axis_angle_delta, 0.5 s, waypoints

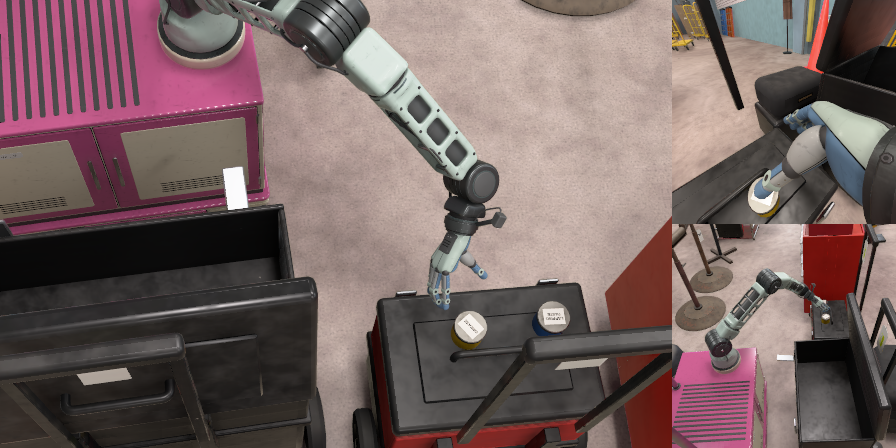R 680 -768 681, 31 -58 -75, -89 -46 -2, 81, tips 13 -10 103, 18 89 104, 3 90 105, -11 90 102, -24 88 86. Camera 234 -1350 2420, 12 40 -91, 98 -18 5

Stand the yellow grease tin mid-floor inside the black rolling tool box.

position: 3.7 1.4 -7.0; rotation: 0.78 0.40 -0.48 18.6
